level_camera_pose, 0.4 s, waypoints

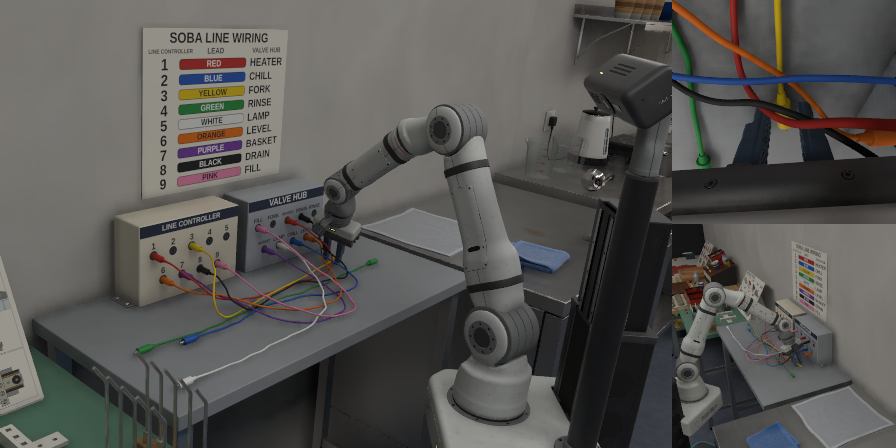R 49 662 1725, -3 94 35, -89 -18 41, 23. Base. Camera 681, 3 32 95, 100 -9 0
R512665681497594535411482541023 B500500500

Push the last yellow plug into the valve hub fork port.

R512666681498594535411482541000
